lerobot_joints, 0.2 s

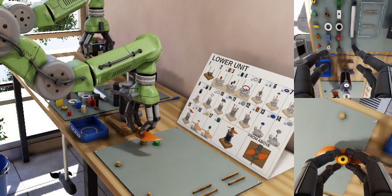R joints -7 9 23 70 129 135 25, 513 -153 82, -8 -3 -100, -36 93 0, 9, tips 18 -12 146, 18 13 146, -18 13 145, -18 -12 145. L joints 5 2 63 49 119 149 -66, 549 239 224, 0 0 -100, 100 0 0, 65, tips 19 41 146, 18 -41 147, -18 -41 147, -18 41 147. Torso joints 817. Base. Camera 20 -906 555, 52 77 -38, 84 -55 4
{"right_j1.pos": -6.6, "right_j2.pos": 9.1, "right_j3.pos": 22.8, "right_j4.pos": 69.8, "right_j5.pos": 128.5, "right_j6.pos": 134.8, "right_j7.pos": 24.9, "right_grip.pos": 7, "right_thumb_x.pos": 18.3, "right_thumb_y.pos": -12.3, "right_thumb_z.pos": 145.8, "right_index_x.pos": 18.4, "right_index_y.pos": 12.9, "right_index_z.pos": 145.8, "right_middle_x.pos": -18.4, "right_middle_y.pos": 12.6, "right_middle_z.pos": 145.5, "right_ring_x.pos": -18.4, "right_ring_y.pos": -12.1, "right_ring_z.pos": 145.4, "left_j1.pos": 5.1, "left_j2.pos": 1.8, "left_j3.pos": 62.6, "left_j4.pos": 49.0, "left_j5.pos": 119.2, "left_j6.pos": 148.9, "left_j7.pos": -65.9, "left_grip.pos": 52, "left_thumb_x.pos": 18.7, "left_thumb_y.pos": 40.9, "left_thumb_z.pos": 146.3, "left_index_x.pos": 18.4, "left_index_y.pos": -40.6, "left_index_z.pos": 146.6, "left_middle_x.pos": -18.4, "left_middle_y.pos": -40.8, "left_middle_z.pos": 146.6, "left_ring_x.pos": -18.4, "left_ring_y.pos": 40.9, "left_ring_z.pos": 146.8, "t1.pos": 816.7, "forward.pos": 0.0, "left.pos": 0.0, "turn_left.pos": 0.0}

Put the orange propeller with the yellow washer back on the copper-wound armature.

{"right_j1.pos": -9.6, "right_j2.pos": 10.6, "right_j3.pos": 27.3, "right_j4.pos": 67.7, "right_j5.pos": 122.8, "right_j6.pos": 143.5, "right_j7.pos": 21.9, "right_grip.pos": 0, "right_thumb_x.pos": 18.3, "right_thumb_y.pos": -5.8, "right_thumb_z.pos": 143.8, "right_index_x.pos": 18.4, "right_index_y.pos": 4.7, "right_index_z.pos": 142.9, "right_middle_x.pos": -18.4, "right_middle_y.pos": 4.6, "right_middle_z.pos": 143.5, "right_ring_x.pos": -18.4, "right_ring_y.pos": -4.6, "right_ring_z.pos": 142.9, "left_j1.pos": 5.1, "left_j2.pos": 1.6, "left_j3.pos": 62.8, "left_j4.pos": 49.1, "left_j5.pos": 119.1, "left_j6.pos": 149.0, "left_j7.pos": -66.0, "left_grip.pos": 52, "left_thumb_x.pos": 18.7, "left_thumb_y.pos": 41.0, "left_thumb_z.pos": 146.3, "left_index_x.pos": 18.4, "left_index_y.pos": -40.9, "left_index_z.pos": 146.6, "left_middle_x.pos": -18.4, "left_middle_y.pos": -41.7, "left_middle_z.pos": 146.6, "left_ring_x.pos": -18.4, "left_ring_y.pos": 41.4, "left_ring_z.pos": 146.8, "t1.pos": 816.7, "forward.pos": 0.1, "left.pos": 0.1, "turn_left.pos": 0.0}
